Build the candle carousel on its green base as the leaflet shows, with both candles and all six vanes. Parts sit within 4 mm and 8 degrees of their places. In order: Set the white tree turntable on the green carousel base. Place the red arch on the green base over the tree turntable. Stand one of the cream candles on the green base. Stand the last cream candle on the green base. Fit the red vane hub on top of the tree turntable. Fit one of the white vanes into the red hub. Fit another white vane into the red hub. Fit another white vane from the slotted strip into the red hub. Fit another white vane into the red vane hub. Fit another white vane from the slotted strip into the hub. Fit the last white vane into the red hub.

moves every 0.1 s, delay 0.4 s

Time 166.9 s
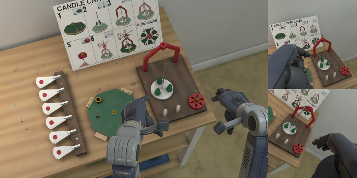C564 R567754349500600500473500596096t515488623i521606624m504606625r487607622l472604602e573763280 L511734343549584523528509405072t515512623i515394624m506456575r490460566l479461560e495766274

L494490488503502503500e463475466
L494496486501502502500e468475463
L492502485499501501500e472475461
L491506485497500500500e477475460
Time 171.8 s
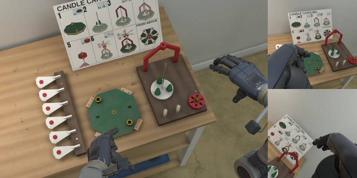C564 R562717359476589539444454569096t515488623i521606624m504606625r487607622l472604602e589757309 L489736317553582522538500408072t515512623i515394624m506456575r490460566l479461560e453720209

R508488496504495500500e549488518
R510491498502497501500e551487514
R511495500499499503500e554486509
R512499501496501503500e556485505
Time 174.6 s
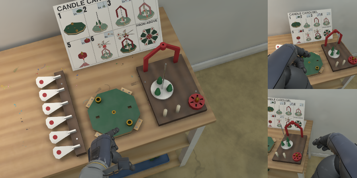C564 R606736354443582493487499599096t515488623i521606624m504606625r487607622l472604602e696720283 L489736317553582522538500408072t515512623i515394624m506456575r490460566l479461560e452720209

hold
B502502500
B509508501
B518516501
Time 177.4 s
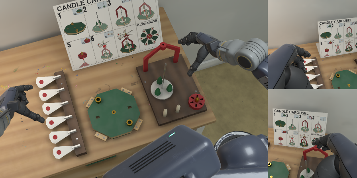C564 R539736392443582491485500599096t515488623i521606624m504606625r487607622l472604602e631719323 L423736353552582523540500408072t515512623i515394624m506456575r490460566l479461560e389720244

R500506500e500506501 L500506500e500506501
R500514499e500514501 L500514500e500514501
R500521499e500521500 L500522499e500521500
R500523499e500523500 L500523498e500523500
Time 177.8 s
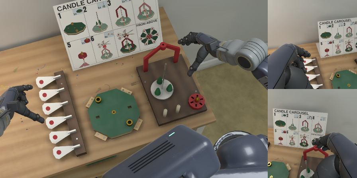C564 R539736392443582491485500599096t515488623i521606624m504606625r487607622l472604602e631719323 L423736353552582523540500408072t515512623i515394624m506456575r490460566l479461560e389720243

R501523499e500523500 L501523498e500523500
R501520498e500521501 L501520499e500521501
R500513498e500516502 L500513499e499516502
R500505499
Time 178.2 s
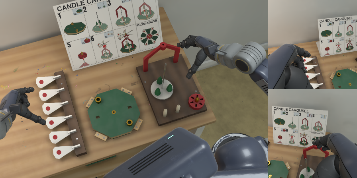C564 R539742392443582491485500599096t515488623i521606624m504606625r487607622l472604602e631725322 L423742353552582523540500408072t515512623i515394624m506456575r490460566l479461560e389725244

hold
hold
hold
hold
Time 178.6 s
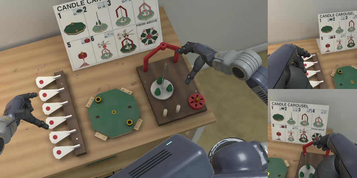C564 R539751392443582491485500599096t515488623i521606624m504606625r487607622l472604602e631734323 L423751353552582523540500408072t515512623i515394624m506456575r490460566l479461560e389734244

R500509503500501497500t500505501i500495501m500494500r500494500l500496502 L504507497501501499500t500495501i500505501
R499519507501503494500t500512501i500488501m500488500r500488500l500491505 L508516494502502498500t500488502i500511502
R498528511501505491500t500512501i500487501m500488500r500488500 L510524492503502497500t500488501i500512501
R498535514501506488500t500513500i500489500m500488500r500488500l501494503e493490519 L512530490504503496500t500488500i500513500e513532485
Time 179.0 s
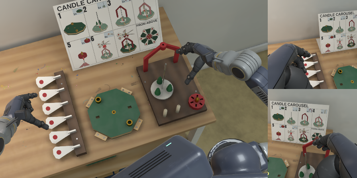C564 R539751392443582491485500599096t515488623i521606624m504606625r487607622l472604602e631734323 L423751353552582523540500408072t515512623i515394624m506456575r490460566l479461560e388734244

R498540517501507486500t500512500i500489500m500488500r500488500l501491503e490491525 L515534488505504496500t500490500i500511500e518535481
R498543517502508486500t500512500i500489500m500488500r500488500l501490502e486496529 L516536488506503495500t500489500i500512500e523537480
R496545515502507488500t500512500i500489500m500488500r500488500l500490501e484506528 L515535489505503495500t500488500i500512500
R493545512501505490500t500511500i500489500m500488500r500488500l500487500e483511527 L514530490504503496500t500489500i500512500
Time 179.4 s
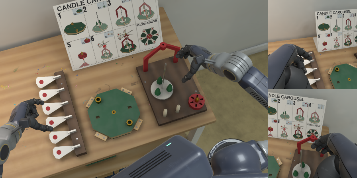C564 R539759396450586494489501599081t515499624i521594626m504596625r488596622l472597606e629733326 L425757351555580524538501408056t515502625i515405626m506456575r490460566l479461560e390741241

R490545508501504493500t500510500i500488500m500488500r500488500l500488500e483518523 L511523492503503498500t500491500i500512500
R488543504501502496500t500509500i500487500m500488500r500488500l500488500e485525516 L508517494503502498500t500491500i500512500
R488536500t500509500i500494500m500495500r500495500l500495500e488523510 L505509496t500491500i500505500
R491527499t500503500i500495500m500495500r500496500l500495500 L502503498t500490500i500505500
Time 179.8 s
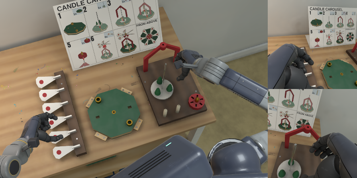C564 R538780404469595500500500600049t515515624i521579626m504579625r488579622l473584609e624732337 L433774346563573527533507406032t515486625i515422625m506456575r490460566l479461560e400757232

R495514499t500504500r500498500l500496500 Lt501491498i501511497m500500499r500499499l500500499
R499504499t500502499i500496499m500498499 Lt500498500i500503500r500499500
Rt501510497i500494498m500497499 Lt500493498i500506498r500500499
Rt500502500i500501500m500499500 Lt501482495i502514495m500500497r500500497l500500498
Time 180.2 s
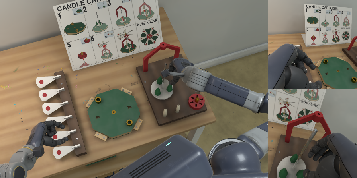C564 R533798406474597501503500600026t515526625i521566626m504567625r488567622l473571609e618741345 L436780344565570528531509405016t515475625i516434626m506456575r490460566l479461560e407764228

Rm500500501 Lt500498500i500501500m500500501r499500500l500500501
Ri500503501 Lt499506502i498492503r500500501l500500501
L499500498i498489503m500500502r500500502
R501499499
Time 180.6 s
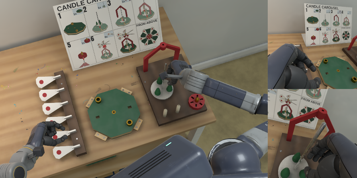C564 R532800406474597501503500600015t516532623i521561624m504563625r488565622l473567609e617743345 L436780344565570528531509405003t516467623i516441624m506456574r490460565l479461559e407764228

Li500498500
hold
R500499499
hold
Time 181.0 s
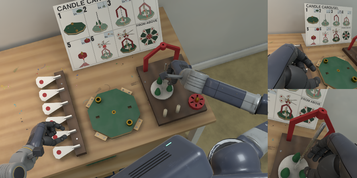C564 R532800406474597501503500600019t515530624i521564625m504564626r488565622l473567609e617743345 L436780344565570528531509405006t515468624i515438625m506456575r490460566l479461560e407764228

R496499499
R490499499
R487499499
R486499499
R491499499
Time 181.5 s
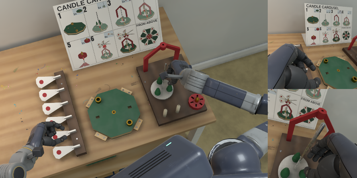C564 R532800406474597501503500600019t515530624i521564625m504564626r488565622l473567609e617743345 L436780344565570528531509405008t515469624i516437625m506456575r490460566l479461560e407764228

R496499499
L500499499
hold
Rt500505500i500495500m500494500r500495500l500495500
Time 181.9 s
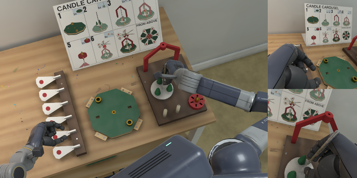C564 R527800406474597501503500600019t515530624i521564625m504564626r488565622l473567609e613744349 L435780344565570528531509405008t515469624i516437625m506456575r490460566l479461560e407764228

hold
Rt500505500i500494500m500494500r500494500l500495500
Rt500504500i500494500m500494500r500494500l500495500
Rt500504500i500494500m500494500r500494500l500495500
Rt500504500i500494500m500494499r500494500l500495500
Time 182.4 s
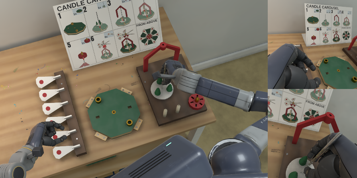C564 R526800406474597501503500600017t515531624i521563626m504563626r488564622l472566609e613745350 L435780344565570528531509405008t515469624i516437625m506456575r490460566l479461560e407764228

Rt500505500i500495499m500496499r500495500l500495500
Rt500505500l500496500
Rt500503499i500497499r500494500l500493500
Rt500506497i500496499m500498499
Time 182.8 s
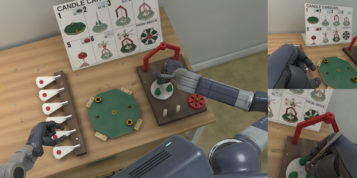C564 R526800406474597501503500600003t515537624i521555626m504555626r488556622l472559609e613745350 L435780344565570528531509405008t515469624i516437625m506456575r490460566l479461560e407764228

Rt501509496i499494498m500497498
hold
Rm501496498
hold
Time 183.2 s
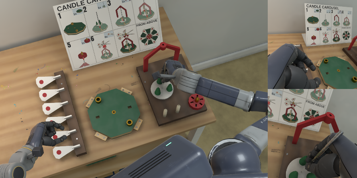C564 R526800406474597501503500600000t515539625i521552625m504552626r487551622l472554609e613745350 L435780344565570528531509405008t515469624i516437625m506456575r490460566l479461560e407764228

Rt500508497
hold
hold
R500487499e500490503
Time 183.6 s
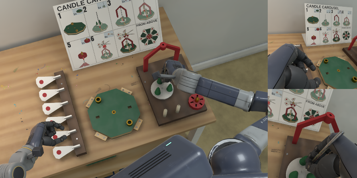C564 R526800406474597501503500600000t516540624i521550625m504552625r487547622l472549609e613745350 L435780344565570528531509405008t515469624i516437625m506456575r490460566l479461560e407764228

R498476498e500484505
R487473493e492484512
R474476487499499499500
R462485482498499499500 L500500499
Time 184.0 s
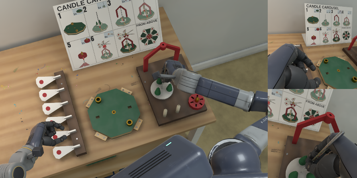C564 R526800406474597501503500600000t516540624i521550625m504552625r487547622l472549609e613745350 L435780344565570528531509405008t515469624i516437625m506456575r490460566l479461560e407764228

R454495479497498499500e461499529
R451500478498498499500e455498529
R452500478498498499500e452498526
R453499478498498499500
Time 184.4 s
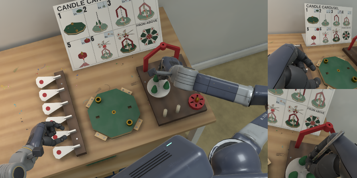C564 R521789403475597500502500600000t516540624i521550625m504552625r487547622l472549609e609739355 L435780344565570528531509405008t515469624i516437625m506456575r490460566l479461560e407764228

R453499478498498499500
R455499479498499499500t499508497e449501513
R459501481498499499500e454500509
R472507486e468503504
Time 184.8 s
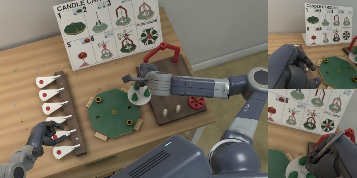C564 R500789395476597496500504600000t516540624i521550625m504552625r487547622l472549609e591738367 L435780344565570528531509405008t515469624i516437625m506456575r490460566l479461560e407765228

R485513492499499500500e483506501
R495509497
hold
hold
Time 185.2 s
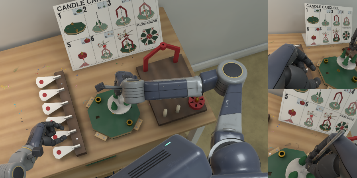C564 R480789386478597493498507600000t516540624i521550625m504552625r487547622l472549609e570738373 L435780344565570528531509405008t515469624i516437625m506456575r490460566l479461560e407764228

hold
R501502499
R501504499
R502505499
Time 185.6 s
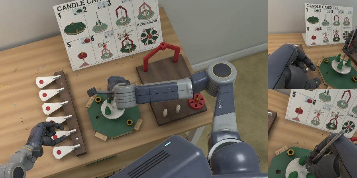C564 R475793384479597491497508600000t516540624i521550625m504552625r487547622l472549609e565740373 L435780344565570528531509405008t515469624i516437625m506456575r490460566l479461560e407764228

R502505498
R501504499
Rt498508498m500495498
R501500500
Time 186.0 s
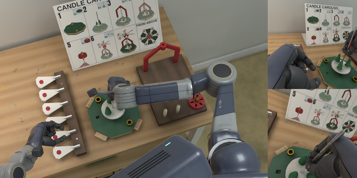C564 R475794384478597492497508600000t516540624i521550625m504552625r487547622l472549609e565741373 L435780344565570528531509405008t515469624i516437625m506456575r490460566l479461560e407764228

R501500500
R501501501
hold
R502500498501500500500
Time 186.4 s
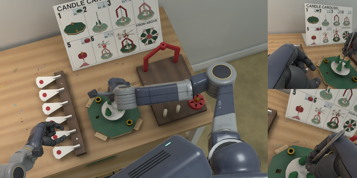C564 R476796384478597491497508600000t515540624i521550625m504552625r487547622l472549609e566742373 L435780344565570528531509405008t515469624i516437625m506456575r490460566l479461560e407764228

R502501496503501501500
R502502495504501501500
R503502494504501501500
R503502494504501501500
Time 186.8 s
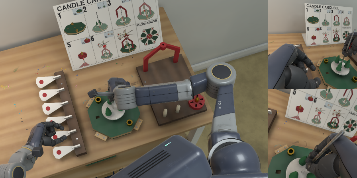C564 R475796384478597492497508600000t515540624i521550625m504552626r487547622l472549609e566742373 L435780344565570528531509405008t515469624i516437625m506456575r490460566l479461560e407764228

R503502494504501501500
R502500496503501501500
hold
R501499499
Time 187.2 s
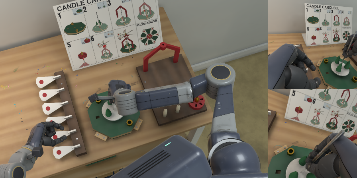C564 R476797383477597497498503600000t515540624i521550625m504552626r487547622l472549609e565743373 L435780344565570528531509405008t515469624i516437625m506456575r490460566l479461560e407764228

hold
hold
hold
R502500499
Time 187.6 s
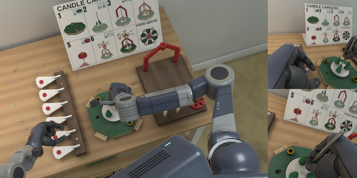C564 R476798381476597501499499600000t515540624i521550625m504552626r487547622l472549609e565744372 L435780344565570528531509405008t515469624i516437625m506456575r490460566l479461560e407764228

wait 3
R501504499e499500500
R501507498501501500500e498501500
R501505497e498501500
hold
hold
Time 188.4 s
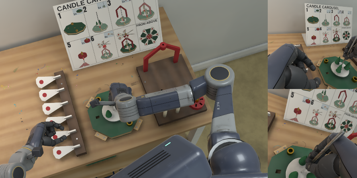C564 R476798381476597501499499600000t515540624i521550625m504552626r487547622l472549609e565744372 L435780344565570528531509405008t515469624i516437625m506456575r490460566l479461560e407764228

hold
Rt500508497i500497499m500495497
Rt499502499i501505501m500498498r500500499
Rt499484503i502519504m500508502r502492491l503497498
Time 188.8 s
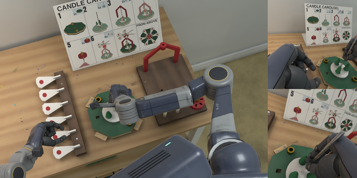C564 R476800381476597502500498600000t515540624i521550625m504552625r487547622l472549609e565745372 L435780344565570528531509405008t515469624i516437625m506456575r490460566l479461560e407764228

R502500500t499466503i503541503m500535505r504485471l510488485
Rt501455500i502541500m501547503r503491455l511486467
Ri501535495m503543498r500501459l503494457
Rt501477496i500517496m503524496r499508476
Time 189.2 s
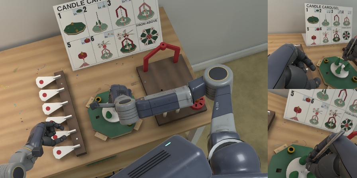C564 R476800381476597502500498600000t515541624i521553626m504550624r488546621l472549609e564745372 L435780344565570528531509405008t515469624i516437625m506456575r490460566l479461560e407764228

Ri500509497m502511497r499505492l498505484
Rl500501497
R503500499t500506501i500494501m500497500r499501499l500501498
R511500500t500511501i500485501m500488500
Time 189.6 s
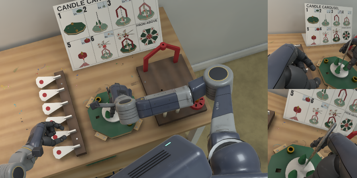C564 R476800381476597502500498600083t515499626i524597627m505596628r491534575l482534576e565745372 L435780344565570528531509405008t515469624i516437625m506456575r490460566l479461560e407764228

R522499500t500515501i500485501m500488500
R535498502500499501500t500512500i500489500m500489500e538497495
R545497504500499503500t500511500i500489500m500488500e551494490
R549495509500498505500t500513500i500489500m500488500e563493482
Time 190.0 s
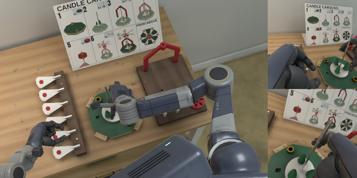C564 R477800381476597502500498600095t515492624i524601625m506604625r490540567l479538561e565745372 L435780344565570528531509405008t515469624i516437625m506456575r490460566l479461560e407764228

R550492513499497507500t500512500i500489500m500488500e569492472
R550490516498497509500t500511500i500488500m500488500e570490462
R549489518498496510500t500509500i500494500m500488500e565485455
R549489519499496509500t500502500i500495500m500495500e557480452
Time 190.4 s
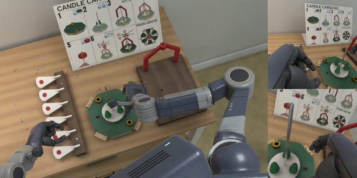C564 R490799382474597502499498600066t515506625i524586626m506590626r490540566l479539560e580744370 L435780344565570528531509405008t515469624i516437625m506456575r490460566l479461560e407764228

R549490518498496509500t500503500m500496500e547475452
R548491519498496510500t500501500e533465459
R544492521498496510500t500506499i500496499m500496499r500501498l500501498
R533495519499497508500t500502500i500499500m500499500r500501500l500500499e505450488
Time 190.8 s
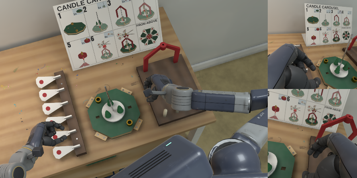C564 R511796389462593498494499600037t515520625i524572626m506574626r490540566l479539560e610739354 L435780344565570528531509405008t515469624i516437625m506456575r490460566l479461560e407764228

R521497516499498506500e494459501
R515499515500498505500r500500501l500500501e496482501
R515499515500498505500i500501500e506513493
R516499515499498505500
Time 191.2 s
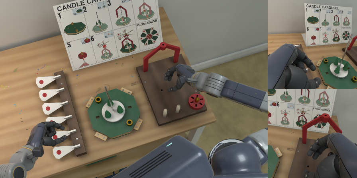C564 R533791398449586493488501599029t515524624i524568625m506569625r490540565l479539559e625724336 L436780344565570528531509405008t515469624i516437625m506456575r490460566l479461560e407765228

R520503524499497507500
R524507536498495509500
R523511543498494510500
R519514545498494510500
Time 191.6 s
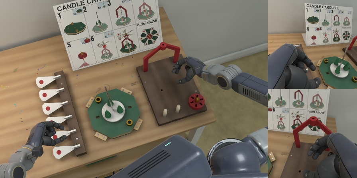C564 R540791405443581491485500599030t515524625i524569626m506569625r490540566l478539560e625716335 L435780344565570528531509405008t515469624i516437625m506456575r490460566l479461560e407765228

R516514543498495509500
R514513539499496507500
R512512533499497506500
R507512525499498505500
